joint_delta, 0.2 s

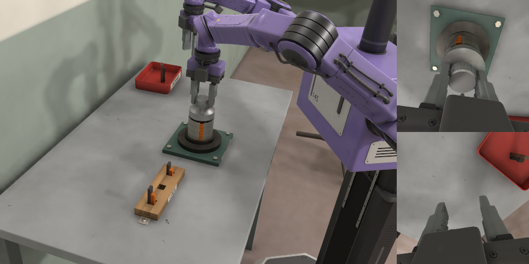R joints 140 94 59 111 -33 -139 51, 396 -463 186, 0 1 -100, 35 -94 -1, 50. L joints 127 -17 63 72 -18 -85 155, 414 -165 152, 0 0 -100, 86 -52 0, 40. Torso joints 727. Base. Camera 674 861 722, -20 -82 -54, -98 19 7

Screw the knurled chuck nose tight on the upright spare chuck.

R500501501501501499501500 L440526563502425449219460 B500500500
